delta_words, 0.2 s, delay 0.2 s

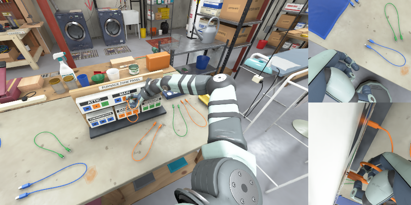R -160 477 530, -100 2 8, 1 98 -18, 0, tips 12 31 89, 15 50 91, 5 38 52, -8 36 47. L -521 340 -9, 71 59 39, 68 -72 -16, 22, tips 13 -15 91, 14 -63 91, 5 -37 63, -8 -34 56. Base. Head -43 43. Camera 686, 0 68 73, 100 0 0

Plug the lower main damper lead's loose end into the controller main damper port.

R left 3 up 1 away 7 tipaway 0t506518490i504482488m500500500r500499500 L left 1 down 1 away 2 tipaway 0 close 1t500500500i499500500m500500500r500500500 B500500500
